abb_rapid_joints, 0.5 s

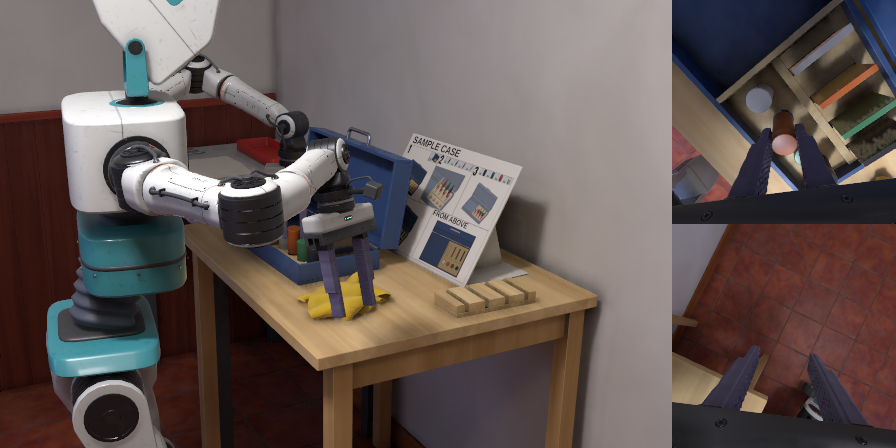R joints 98 71 -93 127 -98 99 -62, 383 -345 148, 11 -22 -97, -89 -45 0, 64. L joints 113 51 -125 108 -79 69 -57, 436 254 82, -1 -4 -100, 95 -31 0, 30. Torso joints 395. Base. Camera -71 -1671 744, 29 91 -31, 95 -30 0
T_ROB_R: MoveAbsJ [98.5,70.5,-93.4,126.8,-97.7,98.8,-61.6], vmax, fine, tool0;
T_ROB_R: g_MoveTo 63.5;
T_ROB_L: MoveAbsJ [113.0,50.9,-125.0,108.2,-79.1,68.6,-57.4], vmax, fine, tool0;
T_ROB_L: g_MoveTo 29.6;
Set_torso [395.0];
Set_base [0.0,0.0,0.0];

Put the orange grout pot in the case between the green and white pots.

T_ROB_L: MoveAbsJ [111.2,52.3,-124.5,106.6,-77.6,67.3,-60.7], vmax, fine, tool0;
T_ROB_L: g_MoveTo 0.0;
Set_base [-0.2,0.0,0.0];
